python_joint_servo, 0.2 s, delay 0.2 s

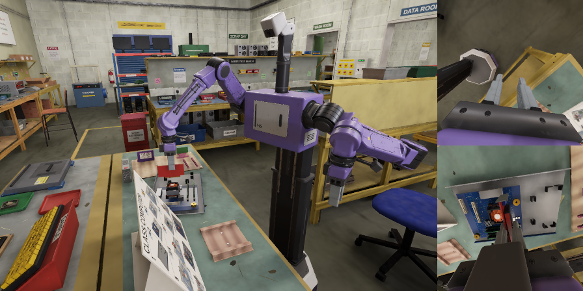R joints 138 -13 -7 93 33 -55 36, 541 -225 138, -1 -1 -100, -52 -85 1, 12. L joints 144 114 48 132 -44 -142 -2, 329 420 176, 0 0 -100, 99 17 0, 33. Torso joints 807. Base. Camera 1037 675 599, -62 -71 -34, -75 66 -2
right.servo_j([2.404, -0.219, -0.122, 1.626, 0.583, -0.955, 0.631])
right.gripper.move(0.012)
left.servo_j([2.510, 1.996, 0.846, 2.298, -0.760, -2.472, -0.027])
left.gripper.move(0.033)
torso.move(0.807)
base.move(0.000, 0.000, 0.000)

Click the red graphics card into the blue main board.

right.servo_j([2.180, -0.227, 0.015, 1.202, 0.447, -1.133, 1.028])
right.gripper.move(0.000)
left.servo_j([2.508, 1.996, 0.847, 2.300, -0.759, -2.472, -0.025])
